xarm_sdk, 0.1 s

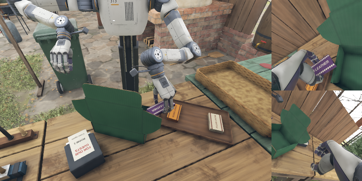R 466 -239 240, 34 4 -94, 93 11 34, 35, tips 15 22 124, 21 72 126, 4 72 125, -13 72 122, -27 74 109. L 590 195 126, 0 1 -100, -82 -57 0, 45, tips 15 -15 124, 24 -75 125, 6 -75 125, -10 -43 56, -22 -42 51. Base. Camera 1032 104 605, -75 -4 -66, -3 100 -2
right.set_servo_cartesian([465.6, -238.5, 240.4, 160.0, 0.2, 96.7])
right.set_gripper_position(314)
right.move_thumb(15.1, 21.8, 124.3)
right.move_index(21.3, 72.5, 125.8)
right.move_middle(3.7, 72.1, 124.9)
right.move_ring(-12.7, 71.9, 121.7)
right.move_little(-27.2, 74.3, 109.4)
left.set_servo_cartesian([590.0, 195.3, 125.7, -180.0, 0.4, -55.4])
left.set_gripper_position(398)
left.move_thumb(15.3, -15.2, 124.1)
left.move_index(23.6, -75.1, 125.3)
left.move_middle(6.4, -75.2, 125.4)
left.move_ring(-10.0, -43.2, 55.7)
left.move_little(-21.8, -41.6, 50.6)
base.move(0.0, 0.0, 0.0)

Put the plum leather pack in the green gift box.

right.set_servo_cartesian([465.6, -238.6, 240.7, 160.0, 0.2, 96.7])
right.set_gripper_position(313)
right.move_thumb(15.1, 21.1, 124.4)
right.move_index(21.3, 72.8, 125.4)
right.move_middle(3.7, 71.9, 125.4)
right.move_ring(-12.7, 72.1, 121.8)
right.move_little(-27.3, 74.2, 109.5)
left.set_servo_cartesian([588.7, 148.7, 133.7, -180.2, 0.2, -64.4])
left.set_gripper_position(268)
left.move_thumb(15.5, -27.2, 122.4)
left.move_index(22.8, -69.2, 124.6)
left.move_middle(6.2, -69.3, 124.3)
left.move_ring(-10.1, -43.5, 55.5)
left.move_little(-21.4, -41.6, 50.5)
base.move(0.0, -0.1, 0.0)
